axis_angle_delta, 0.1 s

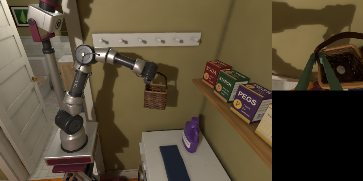R 531 216 568, 9 77 -64, 97 -20 -11, 6. Camera 371 -710 1048, 8 86 -51, 100 -9 0

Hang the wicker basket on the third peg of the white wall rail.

position: -4.1 -0.9 3.3; rotation: -0.03 0.02 1.00 11.1; gripper: 0.0
